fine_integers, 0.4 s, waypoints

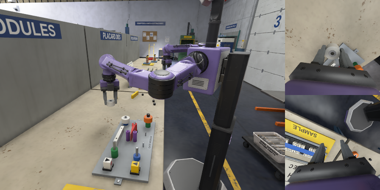R 459 -239 1033, 0 0 -100, -90 43 0, 50. L 409 490 989, 2 0 -100, -55 -83 -1, 44. Base. Camera -170 977 1307, 56 -75 -35, -80 -60 2
45923,-23943,103255,16696,-26604,-21,5011,40868,48951,98872,-30059,9077,-282,4400,0,0,0

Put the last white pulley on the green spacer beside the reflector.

45934,-24007,103208,16697,-26606,-13,5011,27207,60439,98696,-30134,8713,-96,3400,4,0,-1
